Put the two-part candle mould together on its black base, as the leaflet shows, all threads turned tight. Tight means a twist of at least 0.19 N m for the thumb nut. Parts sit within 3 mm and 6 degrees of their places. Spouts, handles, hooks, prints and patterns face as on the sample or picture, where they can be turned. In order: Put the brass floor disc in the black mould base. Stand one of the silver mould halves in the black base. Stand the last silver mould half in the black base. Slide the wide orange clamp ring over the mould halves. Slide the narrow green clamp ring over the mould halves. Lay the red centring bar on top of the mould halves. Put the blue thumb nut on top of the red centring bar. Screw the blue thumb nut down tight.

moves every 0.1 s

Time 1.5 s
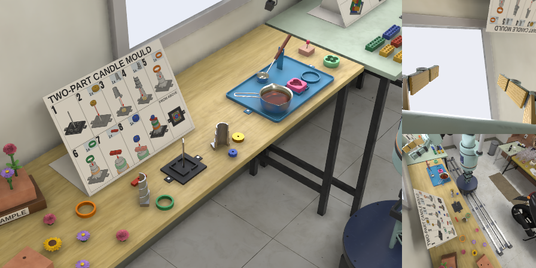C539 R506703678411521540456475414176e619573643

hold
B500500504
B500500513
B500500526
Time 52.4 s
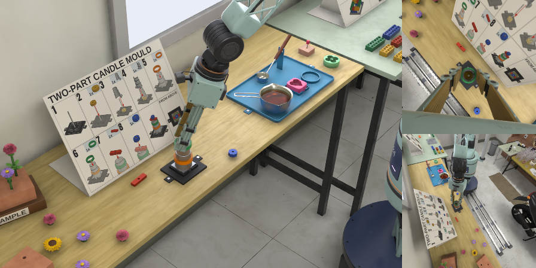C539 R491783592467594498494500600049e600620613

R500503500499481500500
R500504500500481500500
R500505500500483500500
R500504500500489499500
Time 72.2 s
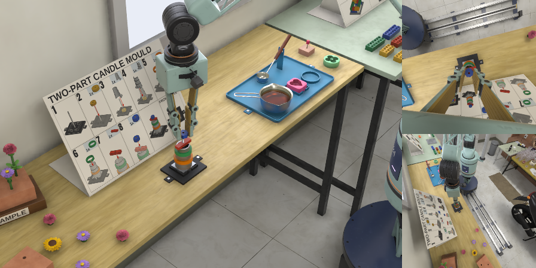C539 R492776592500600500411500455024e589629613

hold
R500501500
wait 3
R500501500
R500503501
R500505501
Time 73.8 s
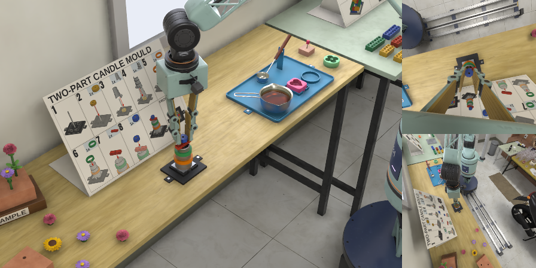C539 R491780592500600501411500455024e588630613

hold
hold
hold
hold
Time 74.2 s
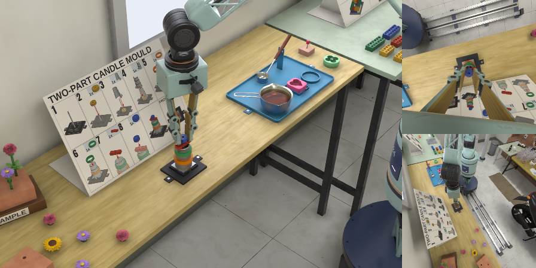C539 R491780592500600500411500455024e588630613

R500500500500517500500
R500501500500534500500
R500501500500541500500
R500501500500541500500
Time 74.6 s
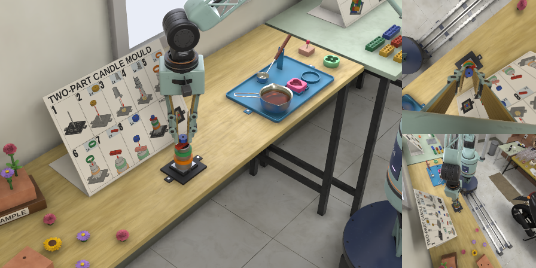C539 R491780592500600501400500501024e588630613

R500501500500541500500
R500501500500530500500
R500501500500513500500
R500501500500503500500
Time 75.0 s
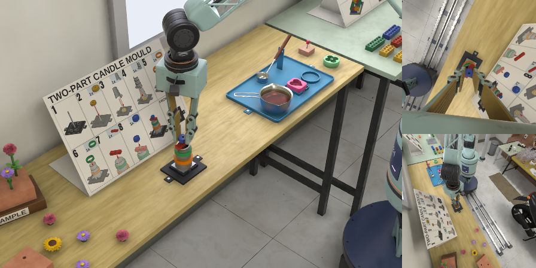C539 R491780592500600501406500535024e588630613

hold
R500501500500500500510
R500501500500500500507
hold
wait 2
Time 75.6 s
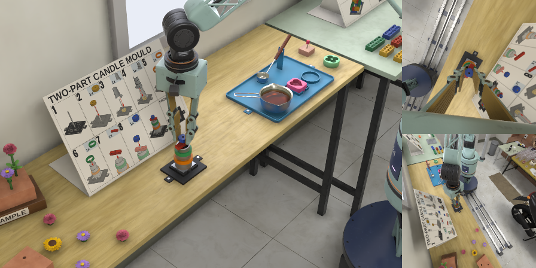C539 R491780592500600501407500536032e588630613

hold
hold
R499500495
R499500487500499500500
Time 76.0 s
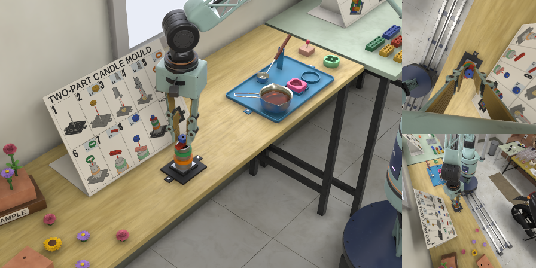C539 R491780591500600500407500536031e588630612

R501500491
R505500505500499500500
R508500515
R509500518
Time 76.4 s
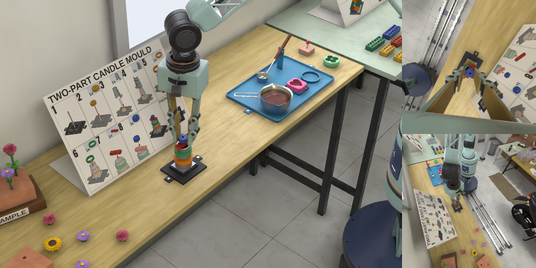C539 R492780593499600500406499535032e588630612

R504500515500499499500
R498500510500499499500
R492500500
R491500490
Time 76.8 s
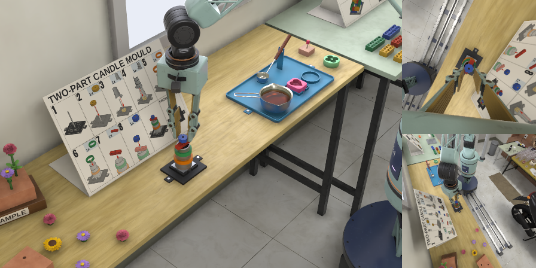C539 R492780596500600500406500534032e588630615

R491500483500499500500
R492500482
R496500485
R502500491500499502500
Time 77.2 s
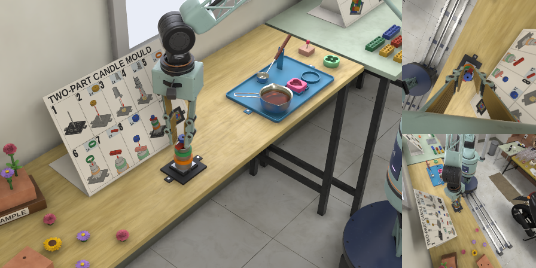C539 R490780588501600500405501533031e586632611

R508500501
R509500510
R508500516
R509500519500499499500
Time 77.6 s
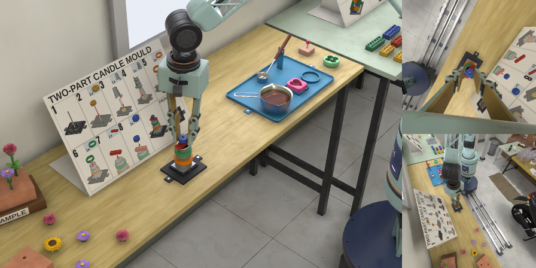C539 R492780593499600500405499531032e589629613

R504500515
R496500509
R492500499
R492501490500499499500
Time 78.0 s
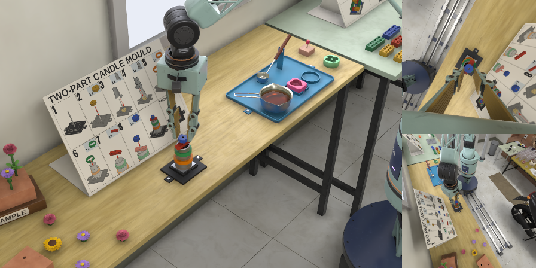C539 R492780595500600500405501530032e588630615

R492501484
R491501482
R497501485501499501500
R503500491
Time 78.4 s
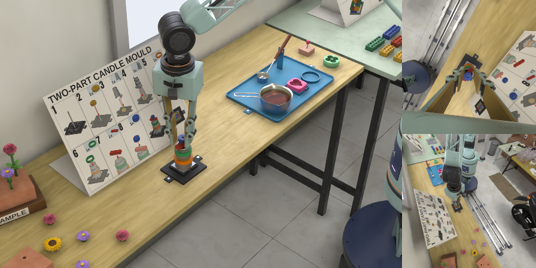C539 R490780589501600501404501529031e586632611

R507500500
R508500510
R508500517499499500500
R507500519
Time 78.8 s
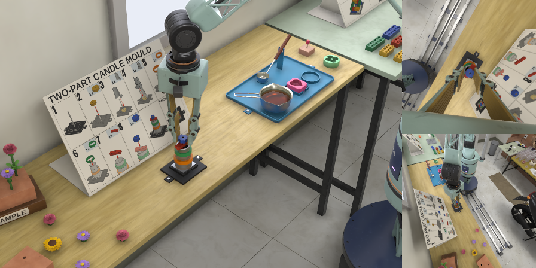C539 R492780593499600500404499528032e588630613

R504500516
R497500509
R491500499501499499500
R491501489
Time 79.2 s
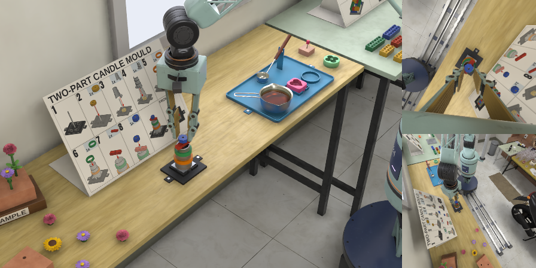C539 R492780595501600500404501527032e588630615

R492501482
R492501481
R497500485500499502500
R503500491
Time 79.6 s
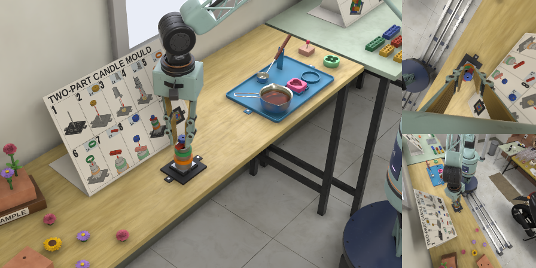C539 R490780589501600501403501526031e586632611

R508500501
R508501510
R507500517499499500500
R507500519
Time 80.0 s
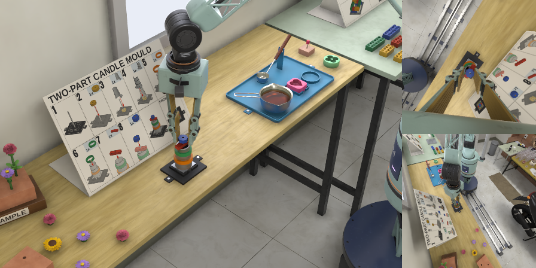C539 R492780593499600500403499525032e588629613

R503500516500499499500
R496500509
R492500499
R492501489
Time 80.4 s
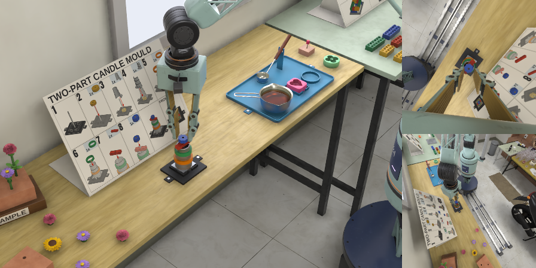C539 R492780596500600500403500524032e588630615

R493501483501499500500
R493501481
R498501485
R503501491
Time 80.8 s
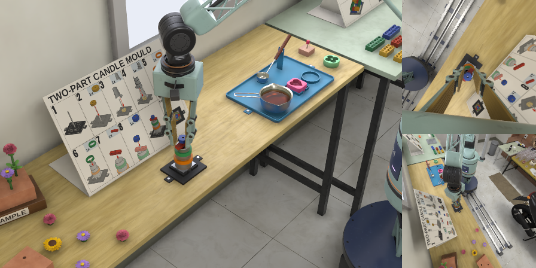C539 R490780589501600501403501523031e586632611

R508500501499499501500
R508499510
R507500517
R507499519500500500500
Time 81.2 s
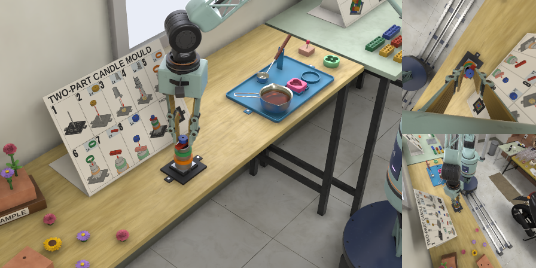C539 R492781593499600500402499522032e588630613

R503499516
R496499509500499499500
R492499498
R492501489
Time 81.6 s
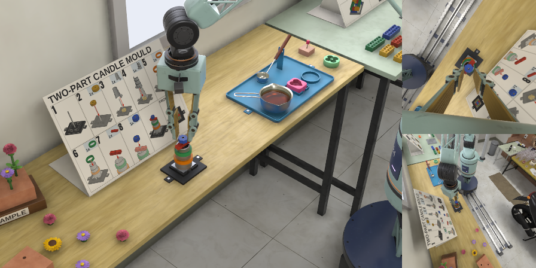C539 R491780595501600500402501521032e588630615

R493501483
R493501481501499501500
R498501484
R504501491
